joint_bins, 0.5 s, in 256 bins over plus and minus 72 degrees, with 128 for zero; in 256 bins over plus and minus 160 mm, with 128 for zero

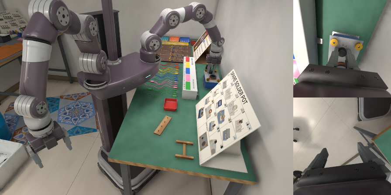R joints 60 13 38 96 0 33 -60, 239 -500 939, 0 0 -100, 0 100 0, 94. L joints 63 43 25 72 0 39 -119, 271 605 878, 0 0 -100, 83 56 0, 25. Torso joints 722. Base. Camera 756 -555 1482, -57 58 -58, 71 70 0

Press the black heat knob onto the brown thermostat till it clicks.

128 128 128 128 128 128 128 255 128 125 127 129 128 130 128 0 128 128 128 128
